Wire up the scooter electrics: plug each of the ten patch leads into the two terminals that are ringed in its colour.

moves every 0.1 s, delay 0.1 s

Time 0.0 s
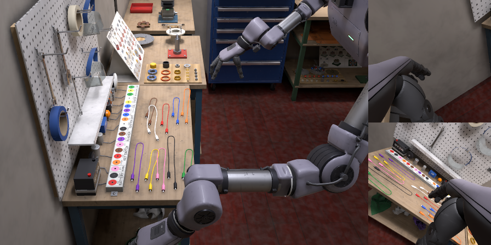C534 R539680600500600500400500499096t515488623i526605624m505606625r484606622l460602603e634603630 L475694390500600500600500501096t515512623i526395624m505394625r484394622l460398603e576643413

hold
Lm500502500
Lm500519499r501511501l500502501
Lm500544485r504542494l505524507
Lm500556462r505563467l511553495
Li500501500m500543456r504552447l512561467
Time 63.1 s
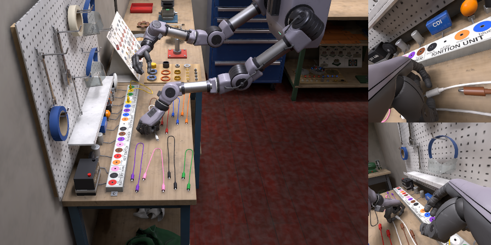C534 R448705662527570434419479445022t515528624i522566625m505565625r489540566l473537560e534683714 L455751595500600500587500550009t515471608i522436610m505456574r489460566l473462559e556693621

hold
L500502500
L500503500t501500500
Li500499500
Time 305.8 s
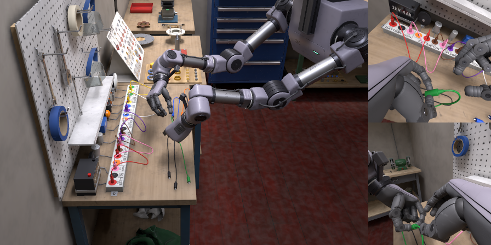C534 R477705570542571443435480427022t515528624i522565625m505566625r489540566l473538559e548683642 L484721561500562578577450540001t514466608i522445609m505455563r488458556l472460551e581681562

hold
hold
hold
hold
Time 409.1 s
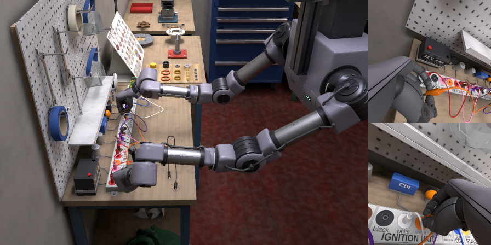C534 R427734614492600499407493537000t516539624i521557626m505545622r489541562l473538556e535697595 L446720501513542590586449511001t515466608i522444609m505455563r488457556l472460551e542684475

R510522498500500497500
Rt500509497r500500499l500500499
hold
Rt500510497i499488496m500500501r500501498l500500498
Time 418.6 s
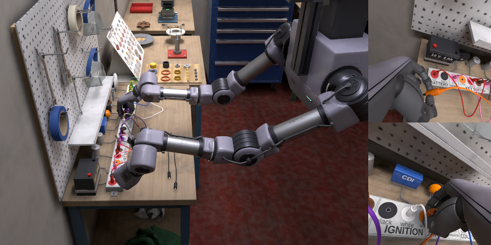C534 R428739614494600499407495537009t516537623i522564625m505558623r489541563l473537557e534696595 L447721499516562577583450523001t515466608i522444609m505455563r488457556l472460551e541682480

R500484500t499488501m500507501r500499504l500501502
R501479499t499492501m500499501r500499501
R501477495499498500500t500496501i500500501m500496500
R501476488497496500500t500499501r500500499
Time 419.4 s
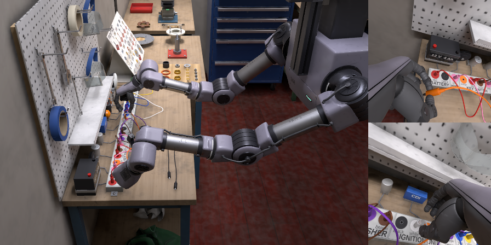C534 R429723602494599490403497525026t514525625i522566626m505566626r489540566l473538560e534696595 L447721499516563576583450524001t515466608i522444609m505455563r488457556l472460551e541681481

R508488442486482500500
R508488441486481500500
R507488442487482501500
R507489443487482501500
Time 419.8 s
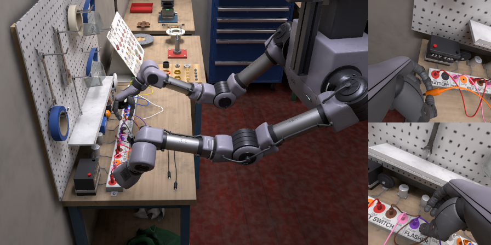C534 R433717578498596471400499500023t515528625i522566626m505566625r489540566l473538560e535697590 L447721499516563576583450524001t515466608i522444609m505455563r488457556l472460551e541681481

R507490441486482500500
R507490441486482500500
R506489442486482500500
R507490441486482501500
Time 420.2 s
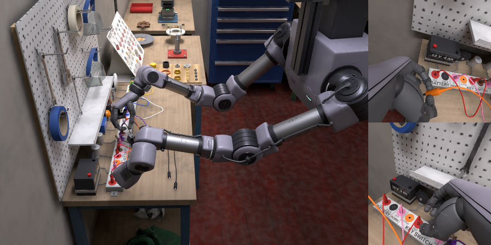C534 R436713553507589455403495475023t515528625i522566626m505566625r489540566l473538560e533696583 L447721499516563576583450524001t515466608i522444609m505455563r488457556l472460551e541681481

R506491442486483501500
R506492441486482500500
R506492443487483500500
R505492446488484501500
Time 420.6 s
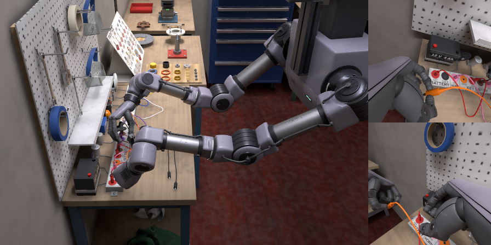C534 R439708528520579442413488453023t515528625i522566626m505566625r489540566l473538560e529692574 L447721499516563576583450524001t515466608i522444609m505455563r488457556l472460551e541681481

R505494455490487501500
R503496469493491500500
R502498482495494500500
R501499492
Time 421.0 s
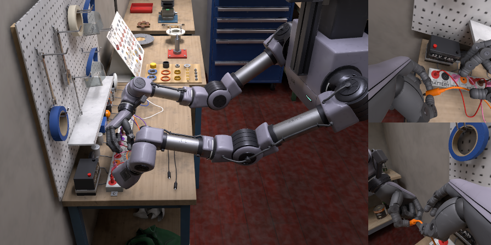C534 R441706511530572437422480441023t515528625i522566626m505566625r489540566l473538560e525685567 L447721499516563576583450524001t515466608i522444609m505455563r488457556l472460551e541681481

hold
hold
hold
R503506496497504501500
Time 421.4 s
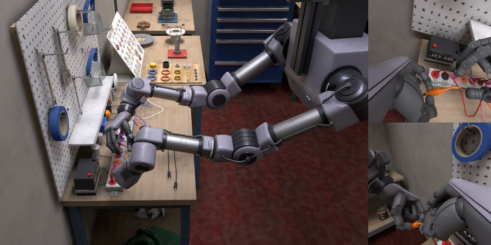C534 R441706510530571436423479440023t515528625i522566626m505566625r489540566l473538560e524684567 L447721499516563576583450524001t515466608i522444609m505455563r488457556l472460551e541681481

R508513491494506503500
R512517488493506503500
R510515488494505503500
R505513489
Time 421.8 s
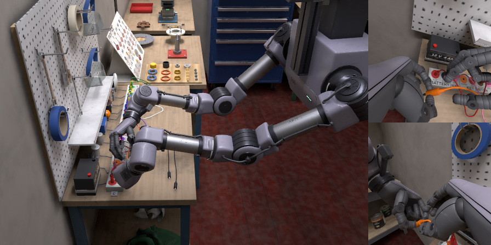C534 R444711506522566428419471449023t515528625i522566626m505566625r489540566l473538560e532692565 L447721499516563576583450524001t515466608i522444609m505455563r488457556l472460551e541681481

R504511490t500504500i500497500m500498500 Lt502494498i499506497
R503508491t500507500i499494500m500495500
R502506494i499493500m500495500
R501503498499501500500t500507500i499493500m500494500
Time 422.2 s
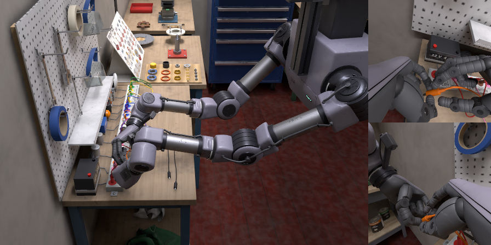C534 R445714502521566428419470449015t515532625i522562626m505563626r489540566l473538560e534693563 L447721499516563576583450524001t516466608i522444609m505455563r488457556l472460551e541681481

R500501500t500507499i499493499m500494499
R500500500500500500500t500507499i499493499m500494499
Rt500501499i500498499m500495500
Rt500506499i500497499m500499500
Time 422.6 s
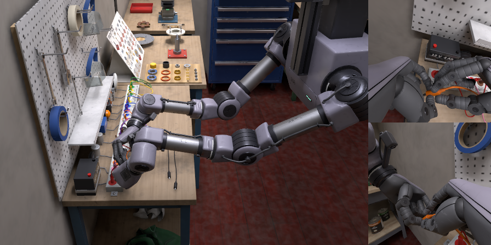C534 R445715502521565427419470450006t515536625i521556626m505557625r489540566l473538560e534694563 L447721499516563576583450524001t516466608i522444609m505455563r488457556l472460551e541681481

Rt501514496i499493498m500495498r500500498l500500498
Rt502521493i499489497m500493496r500500497
Rt502518494i499490497l500500497
Rr500500497
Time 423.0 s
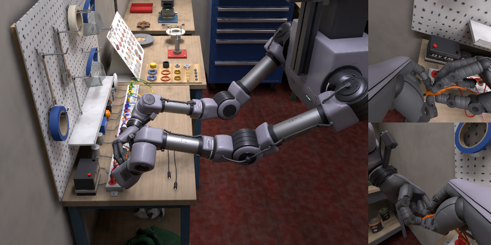C534 R445715502521565427419470450004t515537625i521556626m505556625r489540564l473538558e534694563 L446721499516563576583450524001t516466608i522444609m505455563r488457556l472460551e541681481

Rr500500497l500500498 Lt501495498i499505497
Rl500500498 Lt501498499i500502499
Rr500500497l500500498 L501501500t500501500i500499500
L501502499
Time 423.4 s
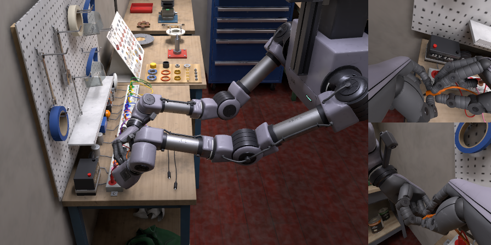C534 R445715502521565427419470450004t515537625i521556626m505556625r489540560l473538555e534694563 L447721499516563576583450524002t516466609i522443610m505455563r488457556l472460551e541681481

Rr500501497l500501498 L501502498t500501500i500499500
L500499493t500501500
L499497488t500503500i500497500
Rr500501498l500501498 L499495483t500505500i501493500m500501503r500501503l500501502
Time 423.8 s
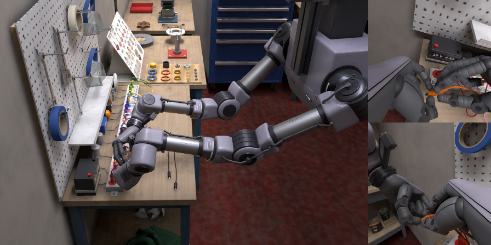C534 R445715502521565427419470450004t515537625i521556626m505556625r488541558l473538553e534694563 L447721497516563576583450524004t516467609i522442610m505455563r488457556l472460551e541682480

R498500500501501499500 L499495482t500504500m500501507r500502506l501502505
R491499504505503497500 L499495484t500502500i501496500m500502507r500503507l501503506
R483497508511507494500 L499496488m500500506r500502506l500501505
R475496514516511491500t502518493i499490496r500501500l500501499 Lm500500505r500501504l500500504
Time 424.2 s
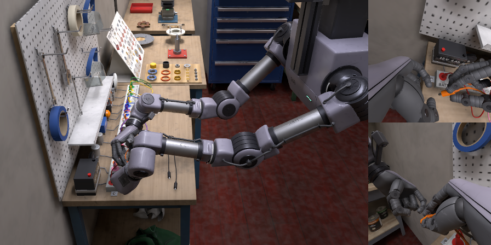C534 R443715503521568429417475451004t515537625i521556626m505556625r488542556l472539551e533693563 L446719491516563576583450524010t516471608i522436610m505457570r489460562l473463556e540681476

R471497518519514489500
R473498521521516489500t502520493i499489496m500491496
R475499523522518491500t503522492i499488496 L500500500r500500501l500500501
R480501525521519493500t503523491i499487495m500490495
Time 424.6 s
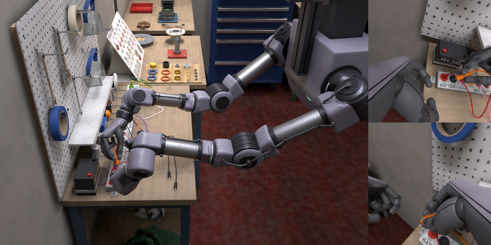C534 R432714512520582445406500466003t515538625i521556626m505556625r488543556l472540551e526683559 L446719490516563576583450524010t516472608i522436610m505457574r489460565l473462559e540680475

R484502527521521495500
R489504527522522497500
R493505526521522499500
R498506526521522502500
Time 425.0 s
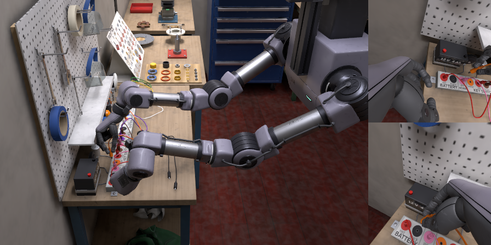C534 R425716525511594469401512501003t515538625i521555626m505556625r488543556l472540551e524676553 L446719490516563576583450524010t516472608i522436610m505457574r489460566l473462560e540680475

R502507525520521504500
R507510521518519506500
R508513518515517507500
R507519513512513506500
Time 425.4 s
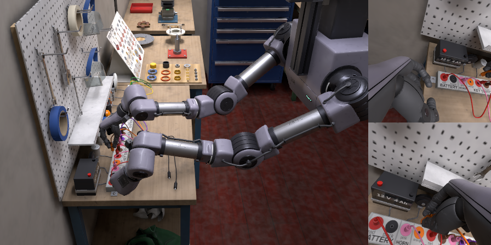C534 R426718534500599490404503527003t515538625i521555626m505556625r488543556l472540551e528680550 L446719490516563576583450524010t516472608i522436610m505457574r489460566l473462560e540680475

R504522508508508504500
R502524503t502520493i499489496m500491496
R500524501501501501500t502517494i499490496m500493497
R499519500
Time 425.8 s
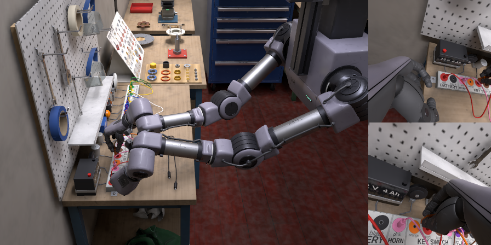C534 R427729537495600499407495537003t514538625i521555626m505556625r488543556l472540551e532684549 L446719490516563576583450524010t516472608i522436610m505457574r489460566l473462560e540680475

R499513500
hold
R500502500
hold
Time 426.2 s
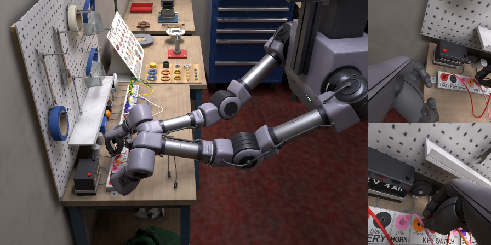C534 R427732537494600499407495537003t514538625i521555626m505556625r488543556l472540551e532684549 L446719490516563576583450524010t516472608i522436610m505457574r489460566l473462560e540680475

hold
R501502499
R501505498501500500500
R501508498
R501509499
R501507500
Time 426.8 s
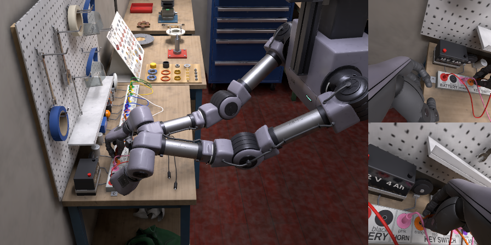C534 R427734537495600500407495537003t514538625i521555626m505556625r488543556l472540551e532684549 L446719490516563576583450524010t516472608i522436610m505457574r489460566l473462560e540680475

R502505500
R503505500t502519493m500492496
Rt503521492i499488496m500491496
R502504500t503523491i499487495m500490495
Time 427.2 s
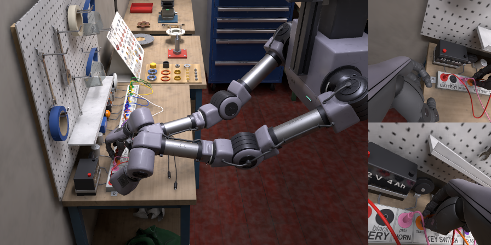C534 R427735537494600500407494537003t514538625i521555626m505556625r488543556l472540551e532685549 L446719490516563576583450524010t516472608i522436610m505457574r489460566l473462560e540680475

hold
Rt504527489i499486494m500488494
Rt505536481i498480491m500483491
R501504500t506538480
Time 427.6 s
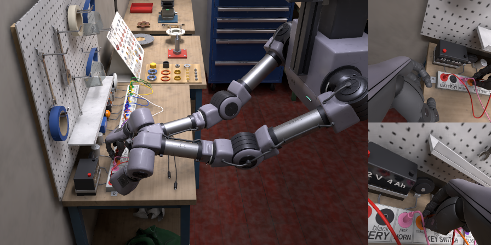C534 R427735537494600500407494537003t514538625i521555626m505556625r488543556l472540551e532685549 L446719490516563576583450524010t516472608i522436610m505457574r489460566l473462560e540680475

R502507500m500482490
R504509500i498480490
R506512500
R507514500
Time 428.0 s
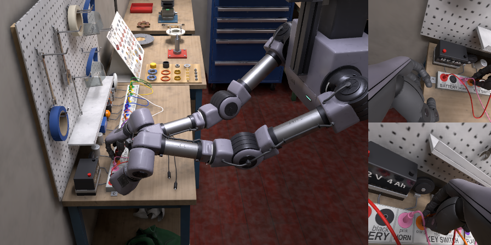C534 R427736537493600500407494537002t514539625i521555626m505556625r488543556l472540551e532685549 L446719490516563576583450524010t516472608i522436610m505457574r489460566l473462560e540680475

R508517500
R508516500
R509516500
hold
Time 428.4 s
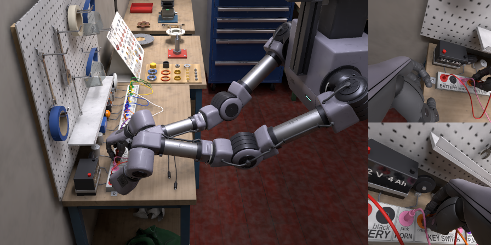C534 R428737537492600500407493537002t514539624i521555626m505557625r488543556l472540551e533686549 L445718490516563576583450524010t516472608i522436610m505457574r489460566l473462560e540680475

hold
R506511500 L505503491494501502500
R504507500t506536481i498480491m500482490 L507505481487503504500
R502503500t504526488i499487494m500488494r500499502l500499502 L508508471481504506500
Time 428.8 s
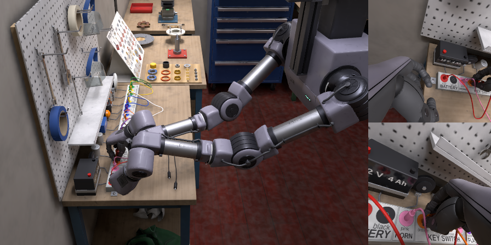C534 R428737537492600500407493537002t514540624i521555626m505557625r488543556l472540551e533686549 L446719489515565575584451525010t516472608i522436610m505457574r489460566l473462560e540681475

R500500501t502505497i500500498m500499498r500498506l500499504 L508509467478505507500
R500499501t501491500i501509500m500507500r500498506l501498508 L508509464476505508500
R500497500t501488500i501510500m500509500r500499506 L509509463475505508500
R500491500t500487500i501509500m500508500r500499505 L509509462474506508500
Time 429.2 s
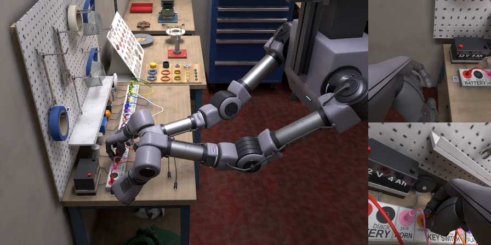C534 R428737537494600500407495537006t515538624i521559625m505559625r489541561l473539555e532685549 L449723475512585551590469531010t516472608i522436610m505457574r489460566l473462560e543686476

R500486500t500493500i500504500m500504500l500500502 L509510463474506507500
R501481500499499500500t500499500m500501500 L509509465475505507500
R501477499498498499500i500499500m500499500r500500501 L508508470478505506500
R502475497495495496500 L506506478484504504500
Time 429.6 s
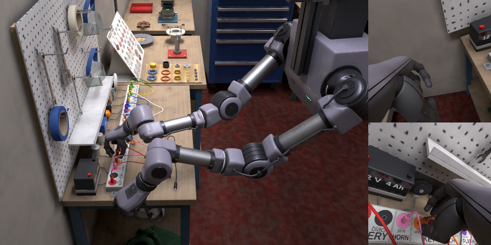C534 R428731537494600500407495536025t515527624i522567625m505567625r489540566l473538559e532685549 L452727458504598517594490531010t516472608i522436610m505457574r489460566l473462560e549693477

R503474494491492493500 L504504485489502502500
R504476491487487491500 L501502493
R506479487484483490500 L501501498498500501500
R507481484482480492500
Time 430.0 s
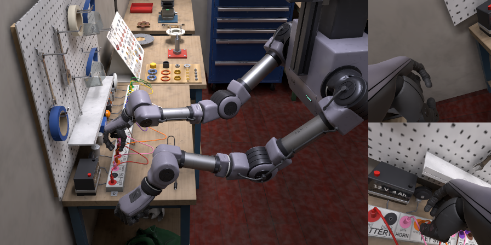C534 R429722534503599488404506526022t515528624i522566625m505566625r489540566l473538559e531684550 L454729451501600500596499529010t516472608i522436610m505457574r489460566l473462560e553696477

R508482481481478494500 L500500501500500500500
R508485480481478497500
R508485478480478499500
R508486479480478502500
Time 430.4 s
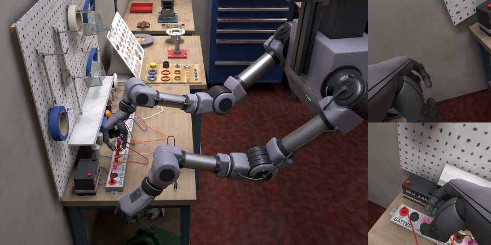C534 R433714526518592466402517493022t515528624i522566625m505565625r489540566l473538559e527682555 L454729451500600500596500529010t516472608i522436610m505457574r489460566l473462560e553696478

R508487480480479504500
R508490481480479506500
R508492482480480508500
R508494485481482509500
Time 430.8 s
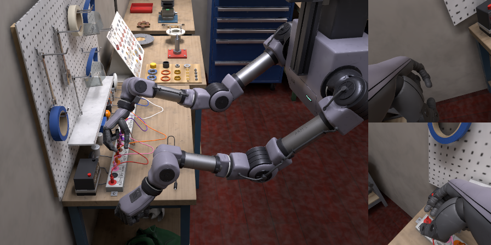C534 R437708515527581448410503457022t515528624i522566625m505565625r489540566l473538559e525683562 L454729451500600500596500529010t516472608i522436610m505457574r489460566l473462560e553696478

R507496488483485509500
R505497491487489507500
R503498495491493505500
R502499498
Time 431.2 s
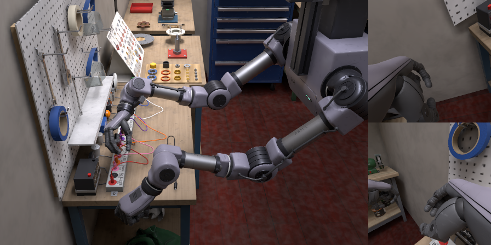C534 R440706510530573438420483442022t515528624i522566625m505565625r489540566l473538559e524683566 L454729451500600500596500529010t516472608i522436610m505457574r489460566l473462560e553696478

hold
hold
hold
B499499500
B496494499
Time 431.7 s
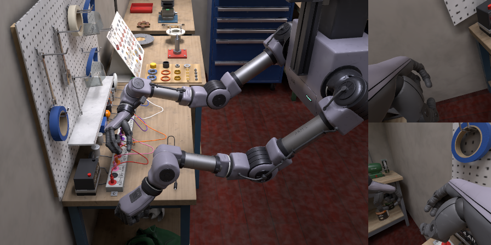C534 R440705510530571436422479441022t515528624i522566625m505565625r489540566l473538559e524683566 L454729451500600500596500529010t516472608i522436610m505457574r489460566l473462560e553696478

B491486498
B483475497
B476464496
B471456495
